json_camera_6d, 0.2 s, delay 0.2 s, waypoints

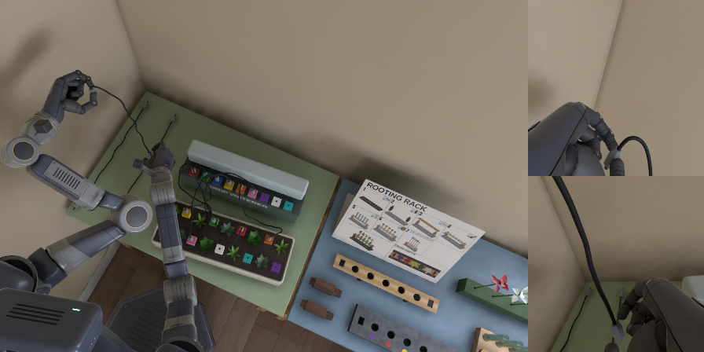R -394 -73 1363, -69 -12 71, 50 -79 35, 17, tips 17 24 106, 17 70 108, 7 43 74, -10 40 66, -21 39 59. L -422 -218 1006, 72 -27 64, 30 95 7, 2, tips 17 -35 106, 18 -58 107, 7 -45 62, -10 -43 56, -22 -42 51. Base. Camera 1477, 8 -35 -93
{"right": {"position": [-0.394, -0.073, 1.363], "rotation": [-0.524, -0.596, -0.608, 0.499, -0.794, 0.348], "gripper": 0.017, "thumb": [0.017, 0.024, 0.106], "index": [0.017, 0.070, 0.108], "middle": [0.007, 0.043, 0.074], "ring": [-0.010, 0.040, 0.066], "little": [-0.021, 0.039, 0.059]}, "left": {"position": [-0.422, -0.218, 1.006], "rotation": [0.632, -0.145, -0.762, 0.297, 0.953, 0.065], "gripper": 0.002, "thumb": [0.017, -0.035, 0.106], "index": [0.018, -0.058, 0.107], "middle": [0.007, -0.045, 0.062], "ring": [-0.010, -0.043, 0.056], "little": [-0.022, -0.042, 0.051]}, "base": [0.000, 0.000, 0.000]}

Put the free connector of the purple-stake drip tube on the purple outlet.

{"right": {"position": [-0.396, -0.074, 1.367], "rotation": [-0.524, -0.596, -0.609, 0.499, -0.794, 0.348], "gripper": 0.009, "thumb": [0.017, 0.029, 0.106], "index": [0.017, 0.065, 0.108], "middle": [0.007, 0.043, 0.074], "ring": [-0.010, 0.040, 0.066], "little": [-0.021, 0.040, 0.058]}, "left": {"position": [-0.422, -0.218, 1.006], "rotation": [0.632, -0.145, -0.762, 0.297, 0.953, 0.065], "gripper": 0.000, "thumb": [0.019, -0.042, 0.103], "index": [0.020, -0.050, 0.102], "middle": [0.007, -0.045, 0.062], "ring": [-0.011, -0.043, 0.055], "little": [-0.021, -0.042, 0.051]}, "base": [0.001, 0.000, 0.000]}
